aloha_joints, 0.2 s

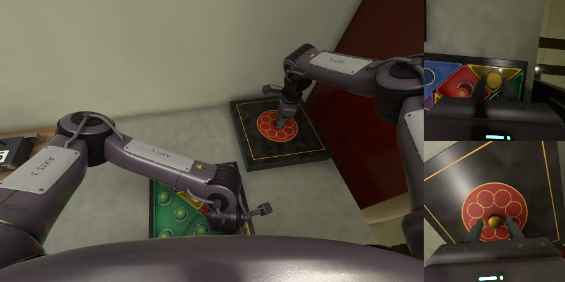R joints 88 24 -124 48 -62 21 41, 621 -292 884, 0 0 -100, 98 -20 0, 52. L joints 67 6 -108 113 -65 -35 107, 225 -89 862, 3 -25 -97, -99 -13 0, 35. Torso joints 802. Base. Camera 127 -4 1499, 54 -1 -84, -3 -100 0
[1.167, 0.113, -1.879, 1.974, -1.126, -0.604, 1.864, 0.32, 1.544, 0.419, -2.168, 0.832, -1.077, 0.373, 0.720, 0.47, 0.802, 0.000, 0.000, 0.000]

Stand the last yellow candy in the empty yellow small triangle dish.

[1.150, 0.118, -1.898, 1.952, -1.091, -0.617, 1.827, 0.29, 1.520, 0.410, -2.169, 0.808, -1.061, 0.372, 0.717, 0.47, 0.802, 0.000, 0.000, 0.000]
